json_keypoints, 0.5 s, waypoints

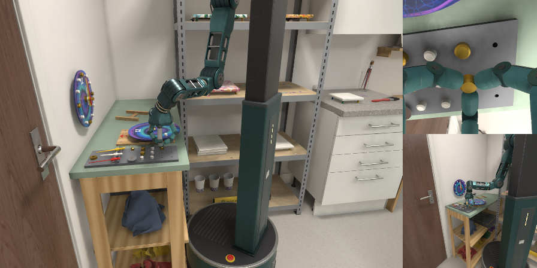R 165 371 899, 0 0 -100, -100 -1 0, 13, tips 0 -16 135, 12 7 136, -12 7 136. Base. Camera -448 1109 1330, 47 -80 -38, -86 -50 0
{"arm": {"points": [165.3, 370.8, 1018.6, 181.2, 370.9, 898.6, 148.1, 370.5, 898.7], "thumb": [0.0, -16.4, 135.4], "index": [12.3, 7.1, 136.1], "middle": [-12.1, 7.0, 136.0]}, "base": [0.0, 0.0, 0.000]}

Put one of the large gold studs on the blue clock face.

{"arm": {"points": [204.8, 259.8, 1049.8, 214.6, 257.7, 929.8, 195.0, 261.8, 929.8], "thumb": [0.0, -9.5, 131.7], "index": [2.0, 1.5, 129.2], "middle": [-3.5, 2.0, 129.6]}, "base": [0.1, 0.0, 0.000]}
